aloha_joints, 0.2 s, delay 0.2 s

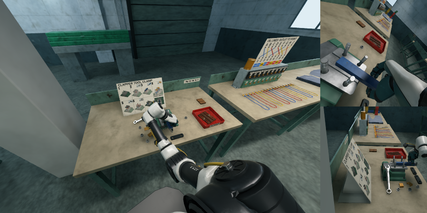R joints 25 6 80 -33 -110 91, 456 -380 956, 0 0 -100, -25 -97 0, 38, tips 15 20 124, 24 73 125, 6 73 126, -10 40 66, -21 39 60. Torso joints 456. Base. Camera 64 -49 1568, 65 -41 -65, -53 -85 0
[0.443, 0.107, 1.396, -0.573, -1.927, 1.591, 0.39, 0.015, 0.020, 0.124, 0.024, 0.073, 0.125, 0.006, 0.073, 0.126, -0.010, 0.040, 0.066, -0.021, 0.039, 0.060, 0.456, 0.000, 0.000, 0.000]

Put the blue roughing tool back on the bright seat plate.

[0.444, 0.107, 1.395, -0.572, -1.927, 1.591, 0.27, 0.015, 0.026, 0.124, 0.024, 0.067, 0.125, 0.006, 0.067, 0.126, -0.010, 0.040, 0.065, -0.021, 0.039, 0.059, 0.456, 0.000, 0.000, 0.000]
